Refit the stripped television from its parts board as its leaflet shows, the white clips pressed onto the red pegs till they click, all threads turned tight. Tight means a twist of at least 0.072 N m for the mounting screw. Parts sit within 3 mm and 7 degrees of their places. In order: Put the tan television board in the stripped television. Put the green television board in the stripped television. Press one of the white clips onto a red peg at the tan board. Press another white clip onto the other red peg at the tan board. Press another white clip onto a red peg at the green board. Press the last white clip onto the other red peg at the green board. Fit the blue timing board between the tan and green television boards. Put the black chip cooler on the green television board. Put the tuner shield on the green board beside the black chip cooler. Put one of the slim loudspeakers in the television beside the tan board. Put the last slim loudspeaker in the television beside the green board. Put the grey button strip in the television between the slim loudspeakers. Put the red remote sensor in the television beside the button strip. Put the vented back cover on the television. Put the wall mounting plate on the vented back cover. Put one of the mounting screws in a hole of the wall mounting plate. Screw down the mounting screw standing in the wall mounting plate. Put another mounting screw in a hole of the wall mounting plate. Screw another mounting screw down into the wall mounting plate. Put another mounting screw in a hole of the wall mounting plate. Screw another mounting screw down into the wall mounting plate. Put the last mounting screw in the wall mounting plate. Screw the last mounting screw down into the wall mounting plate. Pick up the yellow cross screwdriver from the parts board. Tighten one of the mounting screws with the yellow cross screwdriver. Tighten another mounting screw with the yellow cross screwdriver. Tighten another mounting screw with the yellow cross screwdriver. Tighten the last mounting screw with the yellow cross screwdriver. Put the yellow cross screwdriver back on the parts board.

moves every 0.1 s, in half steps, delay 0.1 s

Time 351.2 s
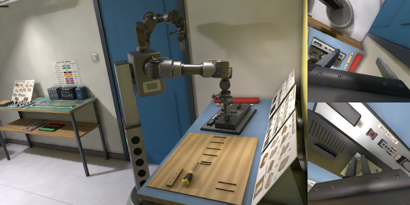C517 R604670665500600500467500594015e585578613 L551561778500600500524500597110e493492804

R500500500500378500500
R499500502502376501500
R499498502500374500500e502474510
R498500499500374500500
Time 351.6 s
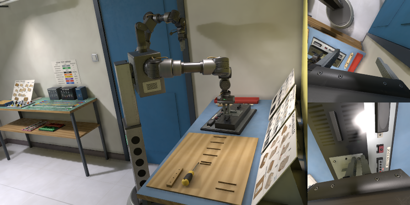C517 R604670665500600500413500549015e586573614 L551561778500600500524500597110e493492804

R500500500500374500500e503470514
R498500499500376500500
R500498500500374500500
R500498500500374500500e502470516
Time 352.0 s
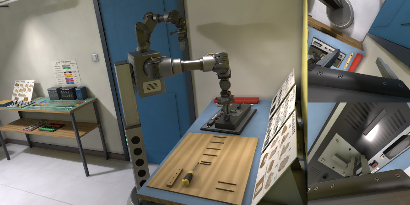C517 R604670665500600500412500453015e587568616 L551561778500600500524500597110e493492804

R500500500500376500500
R500500500502376501500e500488504
R498500499502374501500e502496496
R501498498500374500500e502498496
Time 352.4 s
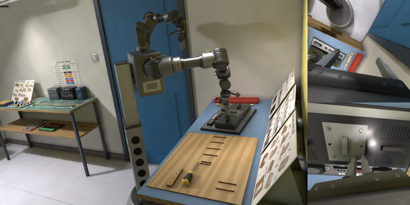C517 R604670665500600500481500402015e587563619 L551561778500600500524500597110e493492804

R501500498501374498500e500498500
R498504499500374500500e500504500
R502498501500376500500e501502498
R500500500500374500500
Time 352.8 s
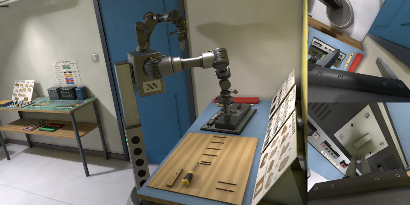C517 R604670665500600500565500424015e587563619 L551561778500600500524500597110e493492804

R500498500500376500500e502494501
R500500500500374500500e501496503
R500500500500376500500e501500498
R500502500500376500500e501502498
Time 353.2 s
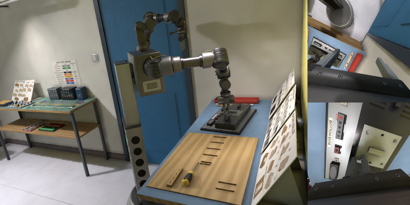C517 R604670665500600500600500503015e587563620 L551561778500600500524500597110e493491805

R500500500500376500500e500500500
R500498500500380500485
R498500499500398500500
R500498500500428500500
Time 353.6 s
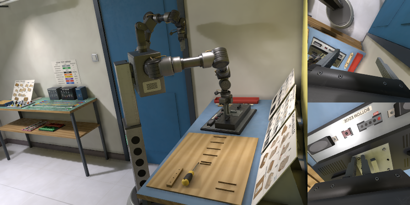C517 R604670665500600500561500579015e587562620 L551561778500600500524500597110e493492804

R500500500500460500500
hold
hold
hold
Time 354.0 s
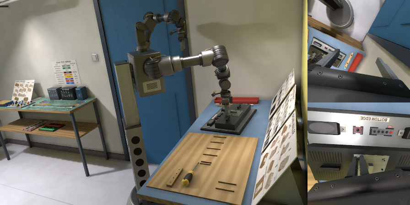C517 R604670665501600500531500595008e587560621 L551561778500600500524500597110e493492804

hold
hold
R500500500500524500500
R500500500500554500500
R500500500500586500500
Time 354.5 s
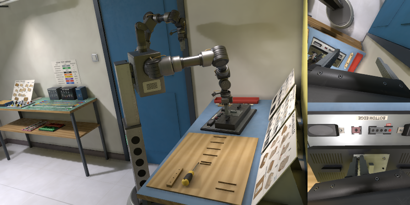C517 R604670665501600500542500591008e587560621 L551561778500600500524500597110e493492804

R500500500502610501500
R500500500502622501500
R500500500500624500500
R500500500500624500500
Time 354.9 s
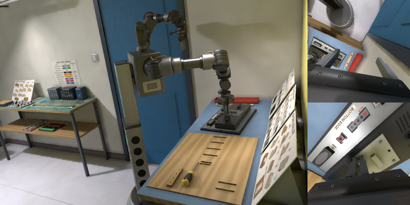C517 R604670665500600500593500536008e587565618 L551561778500600500524500597110e493492804

R500500500500626500500e498522488
R500500500500626500500
R500500500500626500500
R500498500500626500500
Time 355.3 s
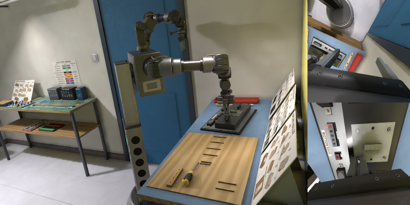C517 R604670665500600500586500449008e586570615 L551561778500600500524500597110e493491805

R500498500500624500500
R500498500500626500500
R500498500500624500500e498518495
R500498500500624500500e500504500
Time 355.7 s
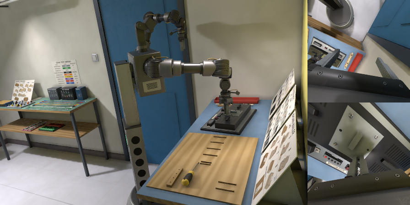C517 R604670665500600500514500401008e585576613 L551561778500600500524500597110e493491805

R500498500500624500500e501500498
R500498500500624500500e502492501
R500498500500624500500
R500498500500626500500e500498500
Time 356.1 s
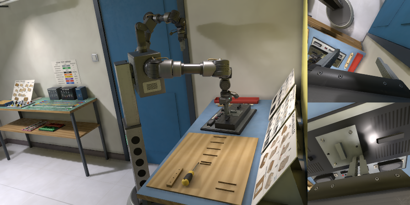C517 R604670665500600500432500426008e585577612 L551561778500600500524500597110e493492804

R500498500500626500500e500498500
R500498500500624500500e501494503
R500498500500626500500e500500500
R500498500500624500500e501496503
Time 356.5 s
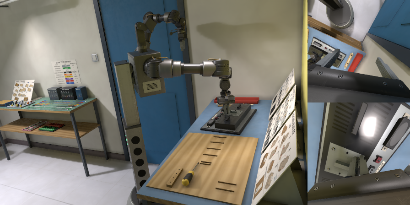C517 R604670665500600500400500507008e585577612 L551561778500600500524500597110e493492804

R500498500500624500500e500500500
R500498500500626500500e500502500
R500498500500622500500e500500500
R500498500500600500500
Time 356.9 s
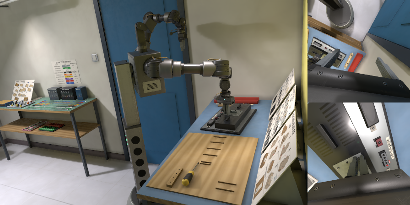C517 R604670665500600500443500582008e585577613 L551561778500600500524500597110e493492804

R500498500500574500510
R500498500500542500509
hold
hold
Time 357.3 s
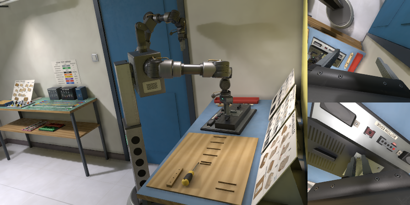C517 R604670665500600500484500599018e585578612 L551561778500600500524500597110e493492804

hold
hold
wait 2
R498496499 L500496500
R498486499e500482500 L500486500e498484499
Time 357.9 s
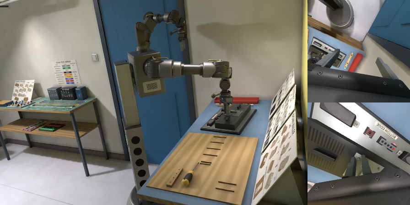C517 R604670665500600500484500599017e585578612 L551561778500600500524500597110e493492804

R500470500e500466500 L500470500e500468500
R502456501e500454500 L498456499e500456500
R500446500e501452498 L498446499e497452497
R500446500e501450498 L498446499e498452495
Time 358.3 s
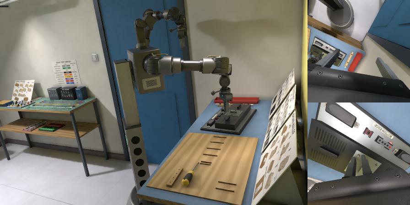C517 R604663665500600500484500599017e585573612 L551554778500600500524500597110e493486804

R500452500e501454498 L500454500e499456497
R500460500e500458500 L500460500e500458500
R500456500e501456498 L500456500e500456500
R500458500e500458500 L500458500e502458501
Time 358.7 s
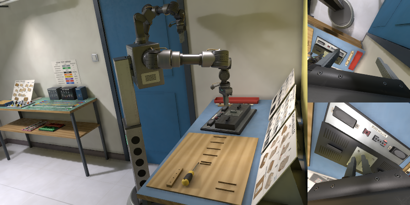C517 R604653665500600500484500599017e585563612 L551544778500600500524500597110e493477803

R500458500e500458500 L500458500e502458501
R500456500e500458500 L500456500e500456500
R500458500e500458500 L500458500e499456502
R500464500e500460500 L500464500e502460505
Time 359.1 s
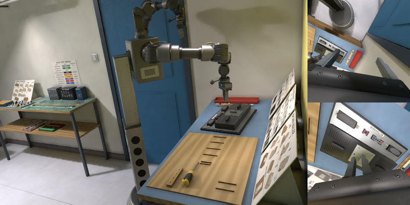C517 R604644665500600500484500599017e585554612 L551535778500600500524500597110e493468803

R498480499e499474502 L498480499e503474508
hold
hold
R500500500
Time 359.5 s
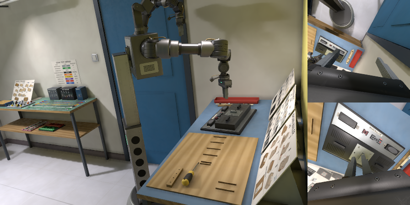C517 R604641665500600500484500599017e585548613 L551532778500600500524500597110e493462804

hold
hold
B500500502
B500500510
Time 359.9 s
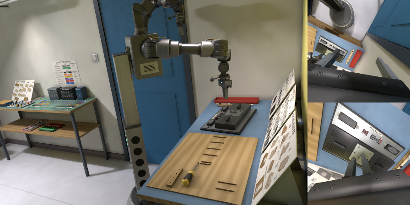C517 R604641665500600500484500599017e585549612 L551532778500600500524500597110e493462804

B500500521
R500500504 L498500504 B500500532
B500500541
B500500552
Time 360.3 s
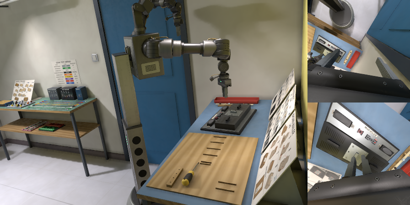C517 R605641674500600500477500597017e589549619 L545532784500600500517500598110e487462806

L497500503 B500500560
R497498501 B500500567
L497498501 B500500573
R499498502 B500500578
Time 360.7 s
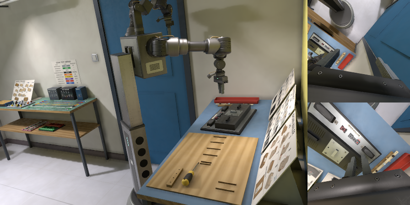C517 R604641701500600500460500592017e598549642 L525532797500600500499500600110e466462808

B500500580
L498500499 B500500584
B500500582
B500500581
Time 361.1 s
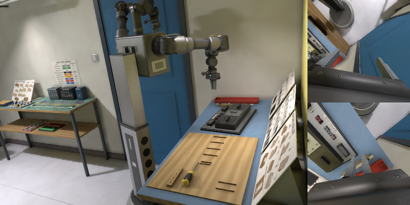C517 R597641734500600500440500580017e604549675 L497532810500600500476500597110e437462806

B500500579
B500500574
B501500569
B501500562
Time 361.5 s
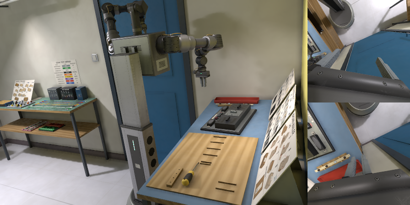C517 R582641763500600500423500564017e603549708 L468532814500600500455500589110e410462797

B500500555
R501500498 B500500545
B500500535
R502500496 L503498497 B500500523
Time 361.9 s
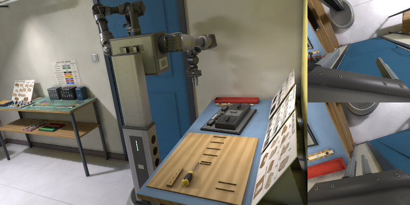C517 R569641780501600500415501552017e597549731 L448532814500600500442500581110e392462788

R503500497 B500500513
R505500498 L507500499 B496500504
B483500500
B467500499
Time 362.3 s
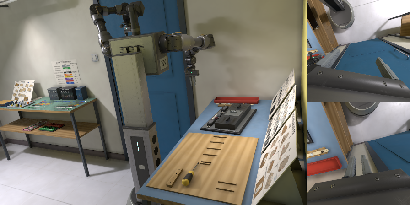C517 R566641783500600500413500549017e595549736 L444532813500600500439500579110e387462784

B456500499
L487492479 B451500500
B455500500
B466500500
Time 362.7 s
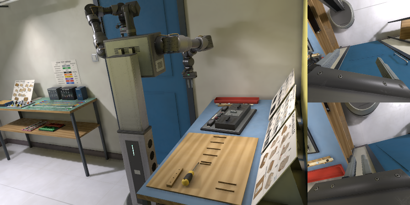C517 R557640766500600500413500549017e588549722 L436531796500600500439500579110e380462769

B483500500
B496500497
B501500491
B501500482
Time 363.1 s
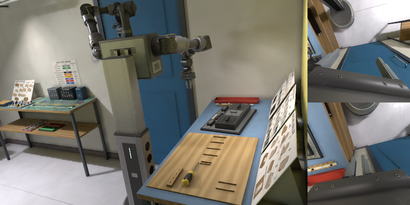C517 R555640760501600500413500549017e584549713 L434532790500600500440500580110e376462761

B501500474
R497492486 B500500467
R500496489 L499494487 B500500460
B500500452
